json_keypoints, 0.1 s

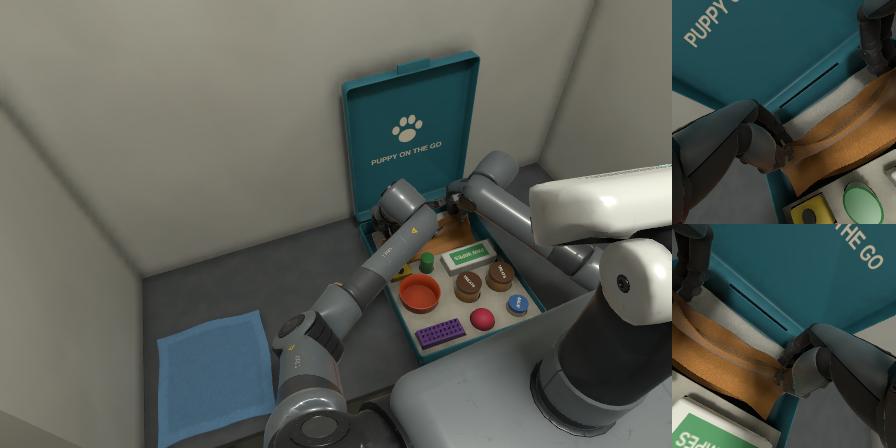R 578 -289 80, -17 1 -99, 98 -6 -17, 4, tips 18 39 122, 25 60 124, 6 59 124, -14 43 56. L 590 -110 81, -17 0 -99, -98 6 17, 3, tips 18 -39 122, 25 -59 124, 6 -57 124, -14 -43 56. Base. Camera -4 203 930, 62 -18 -76, -37 -93 -9
{"right": {"points": [598.1, -289.7, 198.7, 566.2, -287.9, 82.4, 590.0, -289.4, 78.4], "thumb": [18.1, 38.9, 122.0], "index": [24.7, 60.0, 124.3], "middle": [5.6, 59.1, 124.3], "ring": [-13.5, 42.6, 56.0]}, "left": {"points": [610.4, -110.0, 199.6, 579.2, -108.9, 83.1, 601.7, -110.2, 79.3], "thumb": [18.4, -39.0, 122.4], "index": [24.6, -59.4, 124.3], "middle": [5.6, -57.5, 123.8], "ring": [-13.5, -42.7, 56.4]}, "base": [0.0, 0.0, 0.000]}

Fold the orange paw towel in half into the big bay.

{"right": {"points": [603.0, -291.2, 194.4, 572.1, -289.3, 78.1, 591.8, -290.6, 74.6], "thumb": [20.0, 58.5, 113.4], "index": [23.8, 47.9, 120.2], "middle": [5.6, 47.6, 118.3], "ring": [-13.4, 42.6, 55.9]}, "left": {"points": [616.2, -110.5, 195.2, 584.4, -109.4, 79.0, 604.1, -110.5, 75.4], "thumb": [20.4, -60.6, 113.1], "index": [23.7, -46.5, 119.4], "middle": [5.6, -46.9, 118.9], "ring": [-13.4, -42.8, 57.2]}}
